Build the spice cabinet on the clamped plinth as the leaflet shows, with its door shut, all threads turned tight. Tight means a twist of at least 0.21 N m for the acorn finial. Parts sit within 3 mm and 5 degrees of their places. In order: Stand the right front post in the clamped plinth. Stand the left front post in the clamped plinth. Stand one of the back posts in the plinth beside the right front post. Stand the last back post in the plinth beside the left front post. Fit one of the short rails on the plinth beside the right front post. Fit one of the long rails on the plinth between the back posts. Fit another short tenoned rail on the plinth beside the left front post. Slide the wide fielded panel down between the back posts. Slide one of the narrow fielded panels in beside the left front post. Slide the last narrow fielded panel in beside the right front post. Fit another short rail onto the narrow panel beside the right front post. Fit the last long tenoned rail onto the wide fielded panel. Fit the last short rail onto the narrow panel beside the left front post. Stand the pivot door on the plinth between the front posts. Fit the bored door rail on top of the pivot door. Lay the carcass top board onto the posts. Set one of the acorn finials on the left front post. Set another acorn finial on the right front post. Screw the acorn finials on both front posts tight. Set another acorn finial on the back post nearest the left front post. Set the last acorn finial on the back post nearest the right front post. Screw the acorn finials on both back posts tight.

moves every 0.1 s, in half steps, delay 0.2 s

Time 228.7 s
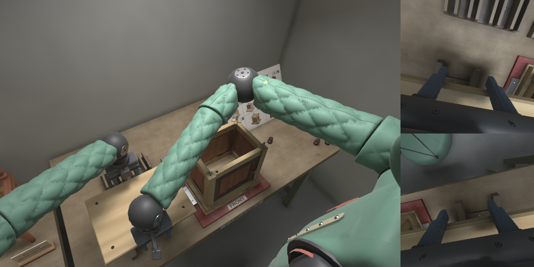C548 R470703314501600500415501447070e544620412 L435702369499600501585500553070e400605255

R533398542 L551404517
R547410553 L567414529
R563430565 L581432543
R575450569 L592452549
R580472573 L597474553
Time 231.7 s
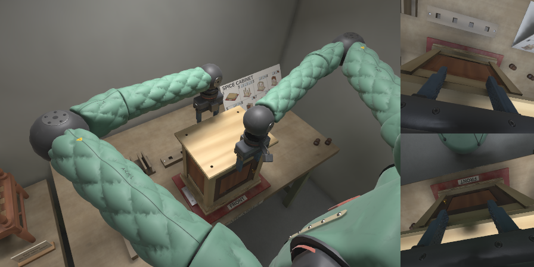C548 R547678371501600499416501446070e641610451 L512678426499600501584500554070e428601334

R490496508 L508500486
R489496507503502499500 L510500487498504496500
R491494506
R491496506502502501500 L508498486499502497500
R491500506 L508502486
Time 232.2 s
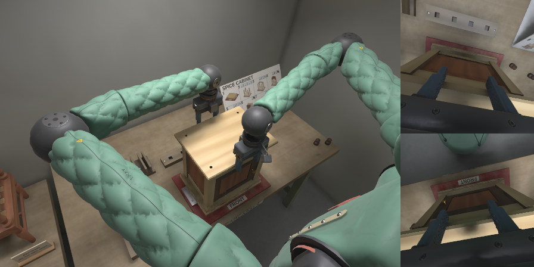C548 R546679371503600499415502447070e639610451 L512679426501600501585499553070e427602333

R490504508 L508506486
R492506509 L508508486
R492506509 L510508487
R492506509 L510508487
R493506507 L510508487
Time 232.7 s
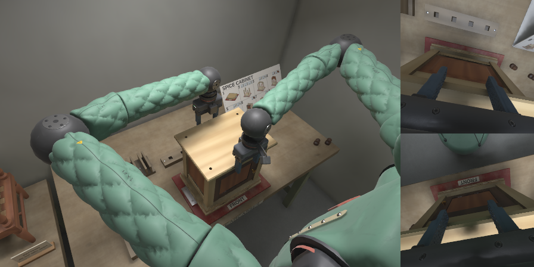C548 R546681371503600499415502447070e639612451 L511681426501600501585499553070e427604333

R493506507 L509508485
R491506506 L508508486
R490506508 L508510486
R492506509 L510510487
R492506509 L510508487
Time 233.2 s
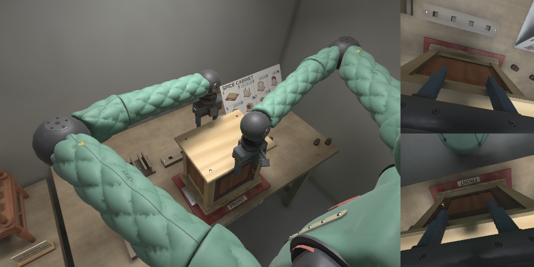C548 R546684371503600499415502447070e639614451 L511685426501600501585499553070e427606333

R492506509 L510506487
R493506507 L509508485
R493502507 L509506485
hold
hold
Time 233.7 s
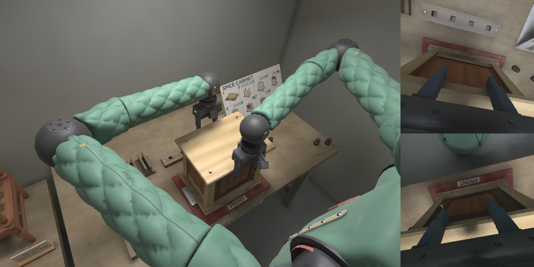C548 R546687371503600499415502447070e639616451 L511687426501600501585499553070e427607334

R490500508
hold
hold
R493500507
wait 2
R499500497 L503504495
R505500489 L498504503
L497502505
R502490492500500500486 L497490501
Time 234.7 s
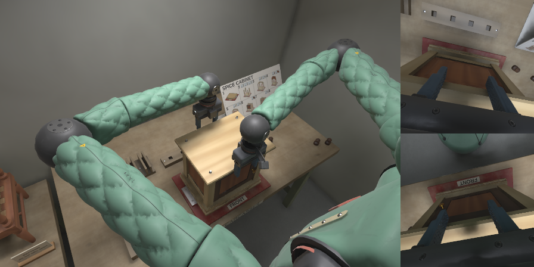C548 R546687371502600500415502447070e639616451 L512687426501600501585499553070e427608334

R502450497 L499456494
R506408501502496501500 L496422483
R525406520502486501500 L486424454e479466469
R545424542500478500500 L474444423e465470446
R561460566500474500500 L468462410
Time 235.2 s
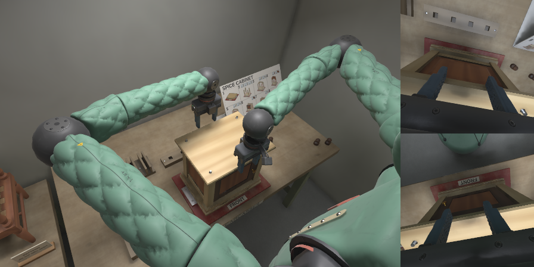C548 R547678370501600500415501447056e640611451 L511680426502600500585499552070e427605332

R569484582500474500500e645496479 L465468408
R570498588500474500500e638506470 L456472414497500501500
R571498591500474500500e640508464 L445474417
R570498588501474498500e626508460 L433478426
R570498585501474498500e616512456 L423482434
